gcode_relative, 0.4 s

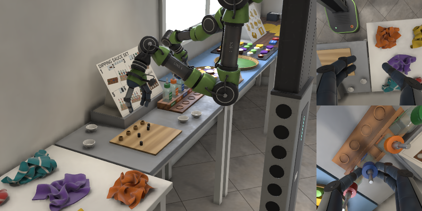R 619 -421 147, 0 4 -100, 68 73 3, 27, tips 0 -23 145, 12 22 146, -12 21 147. L 388 398 313, 0 0 -100, 17 99 0, 59, tips 0 38 145, 12 -38 146, -12 -38 146. Base. Camera -435 1652 968, 46 -79 -40, -87 -50 -1

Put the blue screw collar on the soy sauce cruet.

T1 G91 G1 X0.5 Y-0.3 Z-0.5 A0.5 B-0.8 C5.5 S25.7
T1 M100 (thumb) 0.0 -9.9 2.6
T1 M100 (index) 0.0 6.9 1.5
T1 M100 (middle) 0.0 10.5 3.6
T2 G91 G1 X0.0 Y0.0 Z0.0 A0.0 B0.0 C0.0 S59.3
